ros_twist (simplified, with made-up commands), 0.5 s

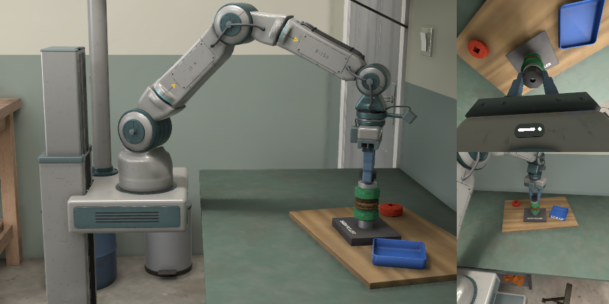R 600 -254 162, 0 0 -100, -34 -94 0, 38. Base. Camera 193 -1747 549, 5 98 -22, 100 -5 0

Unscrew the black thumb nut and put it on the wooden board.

twist: {linear: {x: 0.001, y: 0.000, z: 0.001}, angular: {x: 0.00, y: -0.01, z: 2.05}}
gripper: {position: 0.028}
cmd_vel: {linear: {x: 0.000, y: 0.000}, angular: {z: 0.000}}
